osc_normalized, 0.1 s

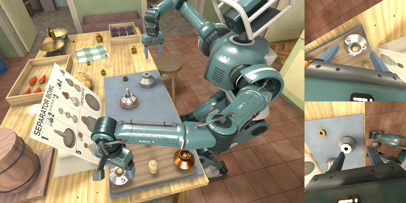R 400 -201 188, 1 0 -100, -97 -25 -1, 68. L 588 399 102, -1 1 -100, 85 -53 -1, 96. Base. Camera 486 682 676, -6 -72 -69, -99 11 -3

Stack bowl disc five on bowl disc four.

[0.000, 0.000, 0.000, 0.000, 0.000, 0.000, -0.23, -0.003, -0.004, -0.042, 0.000, 0.000, 0.000, -0.75, 0.000, 0.000, 0.000]
